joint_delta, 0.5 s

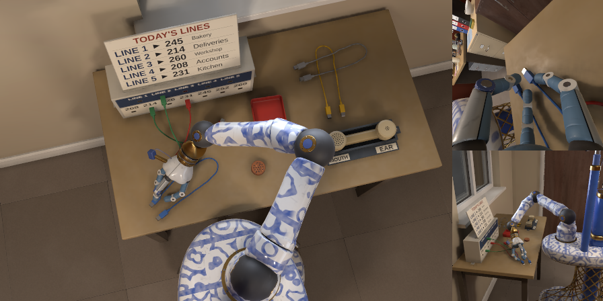R joints 45 75 64 116 -25 46 84, 352 202 30, -42 65 -63, 35 -52 -77, 27, tips 0 -21 146, 19 11 147, -19 11 147. Torso joints 516. Base. Camera 72 58 1510, 24 -5 -97, -22 -97 -1

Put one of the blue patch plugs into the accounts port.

R489506489502495484500501t500500500i500500500m499501499
